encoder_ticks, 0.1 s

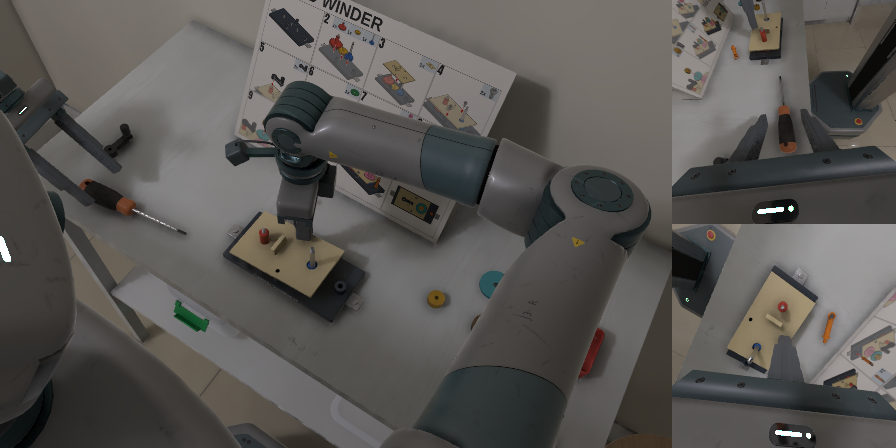R joints 81 6 -95 106 -100 86 165, 469 86 56, 0 0 -100, 91 42 0, 0. L joints 78 98 -108 116 -51 51 90, 357 413 60, 10 -69 -72, -99 -15 0, 62. Torso joints 675. Base. Camera 79 -203 850, 46 27 -85, 55 -84 3
2971,2118,966,3249,906,3030,3925,0,2937,3161,821,3373,1464,2623,3075,62,675,0,0,2048

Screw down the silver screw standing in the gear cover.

2967,2120,963,3247,902,3028,3928,17,2938,3161,822,3373,1464,2624,3076,62,675,0,0,2048
